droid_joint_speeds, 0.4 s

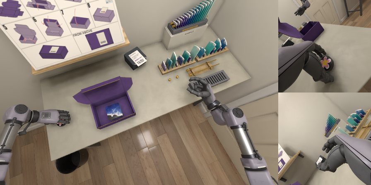R joints -10 39 102 131 -23 -2, 498 -274 1050, 38 93 0, 93 -38 0, 44, tips 15 17 124, 23 76 126, 5 76 125, -11 40 66, -27 38 59. L joints -6 50 83 88 -81 -95, 330 483 866, 0 0 -100, -12 99 0, 75, tips 15 -2 124, 25 -92 126, 5 -92 125, -15 -92 121, -37 -92 108. Torso joints 574. Base. Head 0 69. Camera 216 0 1661, 36 0 -93, 0 -100 0

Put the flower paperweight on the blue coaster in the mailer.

[0.00, 0.00, 0.00, 0.00, 0.00, 0.00, 0.54, 0.000, 0.000, 0.000, 0.000, 0.000, 0.000, 0.000, 0.000, 0.000, 0.000, 0.000, 0.000, 0.000, 0.000, 0.000, 0.00, 0.00, 0.00, 0.00, 0.00, 0.00, 0.36, 0.000, -0.010, 0.000, -0.001, 0.011, 0.000, 0.000, 0.016, 0.000, 0.001, 0.014, 0.000, 0.005, 0.015, 0.001, 0.000, 0.000, 0.000, 0.000, 0.00, 0.00]
